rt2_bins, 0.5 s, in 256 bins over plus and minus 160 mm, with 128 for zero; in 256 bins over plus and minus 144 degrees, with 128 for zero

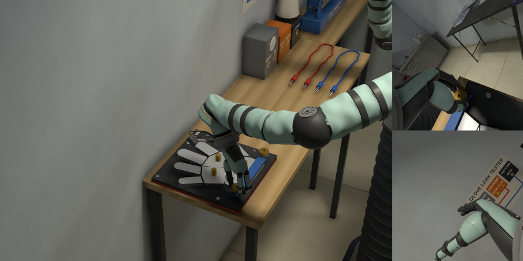R 480 -72 481, 59 79 17, 81 -59 -5, 81, tips 13 -10 103, 18 89 104, 3 89 105. L 440 434 49, 0 0 -100, 91 -41 0, 20, tips 12 -23 104, 20 -55 105, 5 -57 105. Base. Camera -44 1471 1096, 40 -69 -60, -87 -49 -2

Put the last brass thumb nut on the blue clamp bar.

0 128 128 128 128 128 128 0 128 128 128 128 128 128 128 128 128 128 128 128 128 128 89 236 128 128 128 128 128 128 128 128 128 128 128 128
